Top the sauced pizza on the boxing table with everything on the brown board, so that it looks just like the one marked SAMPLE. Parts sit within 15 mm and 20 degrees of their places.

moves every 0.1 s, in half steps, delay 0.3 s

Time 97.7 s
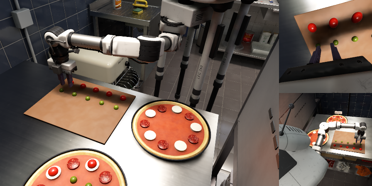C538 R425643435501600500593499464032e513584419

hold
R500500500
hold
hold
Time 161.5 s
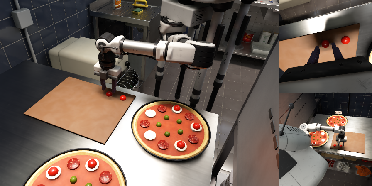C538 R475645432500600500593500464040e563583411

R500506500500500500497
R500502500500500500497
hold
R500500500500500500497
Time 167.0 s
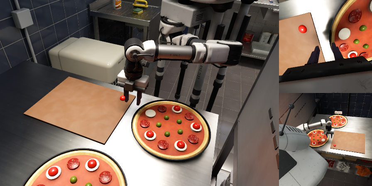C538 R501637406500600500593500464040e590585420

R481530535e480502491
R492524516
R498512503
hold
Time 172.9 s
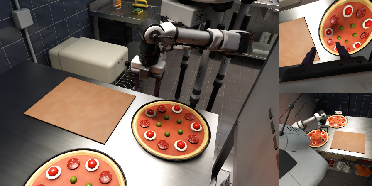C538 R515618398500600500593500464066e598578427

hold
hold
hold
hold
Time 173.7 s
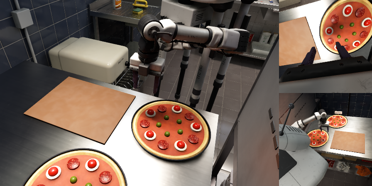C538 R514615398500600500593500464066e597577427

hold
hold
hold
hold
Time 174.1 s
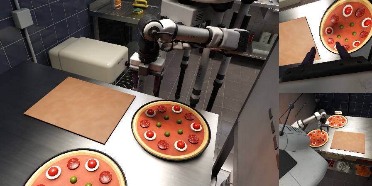C538 R514615398500600500593500464066e597577427

done
